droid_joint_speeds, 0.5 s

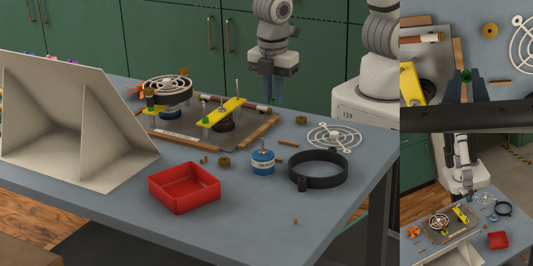R joints 10 8 128 -1 43 -23, 435 -66 77, 1 -1 -100, -24 97 -1, 15. Torso joints 433. Base. Camera 1481 894 699, -58 -68 -44, -74 67 -7

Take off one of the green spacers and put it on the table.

[-0.18, 0.20, 0.15, -0.01, -0.35, 0.19, 1.00, 0.000, 0.000, 0.000, 0.000]
